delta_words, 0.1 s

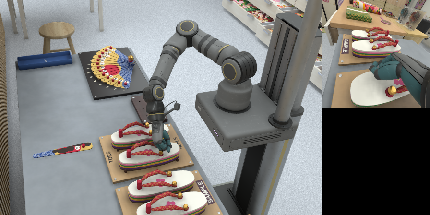R 66 936 993, 46 89 -10, -35 8 -94, 0, tips 29 54 85, 17 35 54, 4 33 51. Base. Camera 984, 3 60 80, 100 -5 0

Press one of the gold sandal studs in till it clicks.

R right 3 down 9 away 1 tipaway 1 tipright 1t499501500m500503505 B500500500
